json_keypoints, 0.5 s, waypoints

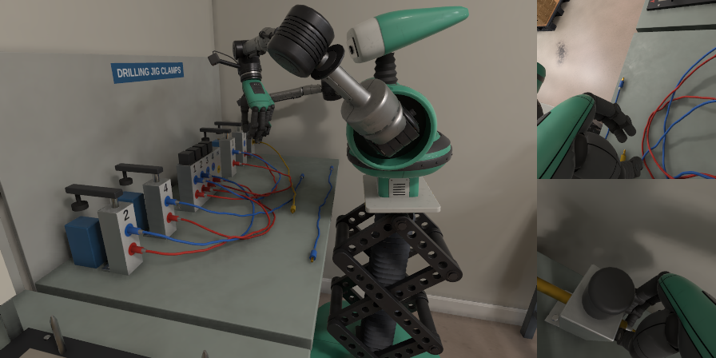R 571 -505 938, 13 19 -97, -5 -98 -20, 7, tips 14 37 124, 24 60 127, 6 58 126, -10 43 56, -22 41 51. L 406 142 1126, 23 -14 -96, 70 -67 26, 25, tips 15 -27 124, 23 -67 125, 7 -66 125, -10 -40 66, -21 -39 59. Base. Camera 141 971 1310, 23 -91 -35, -97 -24 0
{"right": {"points": [555.8, -527.6, 1054.9, 571.7, -491.6, 940.7, 570.3, -518.5, 935.4], "thumb": [14.2, 36.9, 123.6], "index": [24.1, 60.4, 127.4], "middle": [5.9, 58.2, 125.9], "ring": [-10.2, 42.8, 56.3], "little": [-21.9, 41.5, 51.2]}, "left": {"points": [378.4, 158.4, 1241.6, 421.3, 127.1, 1131.7, 389.9, 157.2, 1120.1], "thumb": [15.2, -26.7, 124.1], "index": [23.4, -67.0, 125.0], "middle": [6.6, -66.4, 125.0], "ring": [-9.8, -40.2, 65.8], "little": [-21.2, -38.6, 59.3]}, "base": [0.0, 0.0, 0.000]}

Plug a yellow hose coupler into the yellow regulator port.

{"right": {"points": [558.2, -527.3, 1054.9, 574.5, -494.7, 940.1, 573.6, -514.3, 936.2], "thumb": [19.1, 68.2, 108.0], "index": [19.6, 37.2, 117.7], "middle": [5.3, 39.8, 116.0], "ring": [-10.3, 42.4, 57.3], "little": [-21.2, 40.6, 52.0]}, "left": {"points": [379.1, 158.0, 1241.5, 421.7, 126.7, 1131.5, 390.4, 156.7, 1119.9], "thumb": [15.0, -26.9, 124.1], "index": [23.4, -67.8, 125.0], "middle": [6.5, -67.1, 125.1], "ring": [-9.9, -40.1, 65.7], "little": [-20.9, -38.6, 59.3]}, "base": [-0.5, -0.3, -0.002]}
